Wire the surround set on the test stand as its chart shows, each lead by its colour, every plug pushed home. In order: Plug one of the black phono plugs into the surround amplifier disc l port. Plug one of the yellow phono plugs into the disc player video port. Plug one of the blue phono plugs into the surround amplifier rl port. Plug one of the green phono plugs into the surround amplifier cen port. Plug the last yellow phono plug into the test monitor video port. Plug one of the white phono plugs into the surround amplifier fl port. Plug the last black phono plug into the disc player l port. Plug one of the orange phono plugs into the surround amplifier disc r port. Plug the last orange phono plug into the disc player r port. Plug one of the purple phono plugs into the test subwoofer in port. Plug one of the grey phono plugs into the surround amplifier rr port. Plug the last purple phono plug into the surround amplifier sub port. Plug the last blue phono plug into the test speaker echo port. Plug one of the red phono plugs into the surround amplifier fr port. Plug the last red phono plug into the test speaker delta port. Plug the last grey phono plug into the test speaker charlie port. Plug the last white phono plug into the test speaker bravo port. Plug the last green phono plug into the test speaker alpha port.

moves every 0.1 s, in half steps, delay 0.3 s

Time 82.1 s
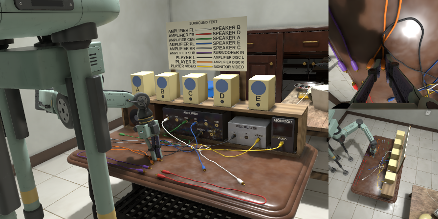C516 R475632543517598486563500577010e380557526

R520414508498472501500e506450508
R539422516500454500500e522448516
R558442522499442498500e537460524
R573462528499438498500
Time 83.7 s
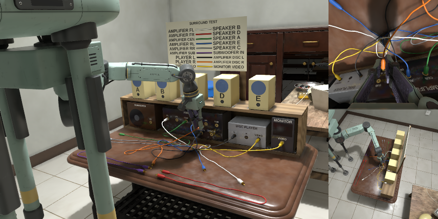C516 R527609564517597516430500571010e425538543

R514530522
hold
R499504503
hold
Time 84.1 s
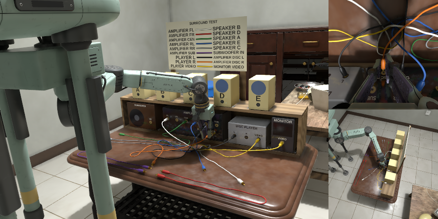C516 R534621570513597521417500555010e438545544

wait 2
R499500503
R502500508
R505500511
R506500508
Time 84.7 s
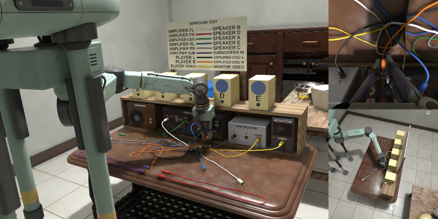C516 R535623571514597521417500555010e439546544

R505500509
R506498508
R507498510
R508498512
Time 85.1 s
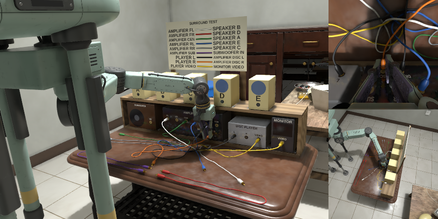C516 R536623573513597521417500555010e440546544

R507498514
R508498516
R510498515503498496500
R508498512
